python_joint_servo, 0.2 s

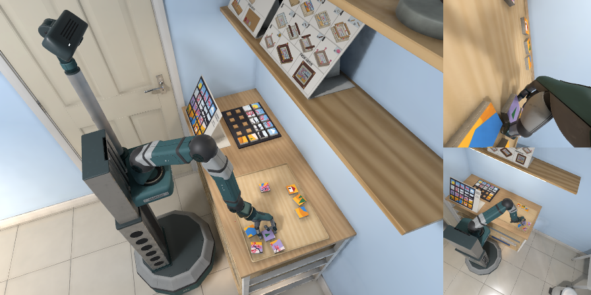R joints 39 54 114 -39 -52, 487 -375 19, 0 -62 -79, 100 0 0, 37, tips 15 11 125, 15 83 125, 7 44 75. Torso joints 677. Base. Camera 178 -784 1227, 19 62 -76, 93 -35 -6
arm.servo_j([0.689, 0.937, 1.992, -0.680, -0.915])
arm.gripper.move(0.037)
arm.move_thumb(0.015, 0.011, 0.125)
arm.move_index(0.015, 0.083, 0.125)
arm.move_middle(0.007, 0.044, 0.075)
torso.move(0.677)
base.move(0.000, 0.000, 0.000)

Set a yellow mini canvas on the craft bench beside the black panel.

arm.gripper.move(0.026)
arm.move_thumb(0.015, 0.018, 0.125)
arm.move_index(0.016, 0.078, 0.125)
